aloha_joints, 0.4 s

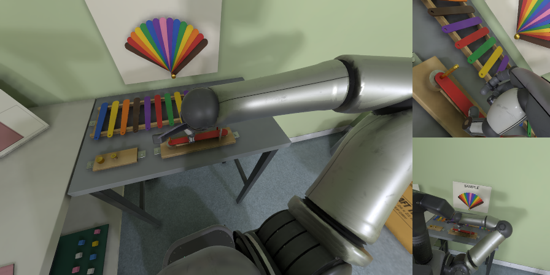R joints 152 47 55 134 -89 -68 85, 401 -73 46, 0 2 -100, 100 -5 0, 14, tips 15 21 90, 14 58 92, 5 37 61, -8 34 55. Torso joints 524. Base. Camera 121 -26 389, 58 -21 -79, -34 -94 0
[2.654, 0.816, 0.963, 2.345, -1.550, -1.182, 1.482, 0.17, 0.015, 0.021, 0.090, 0.014, 0.058, 0.092, 0.005, 0.037, 0.061, -0.008, 0.034, 0.055, 0.524, 0.000, 0.000, 0.000]

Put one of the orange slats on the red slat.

[2.612, 1.211, 0.929, 2.101, -1.308, -1.094, 0.344, 0.18, 0.015, 0.021, 0.091, 0.014, 0.058, 0.092, 0.005, 0.037, 0.062, -0.008, 0.034, 0.055, 0.524, 0.000, 0.000, 0.000]
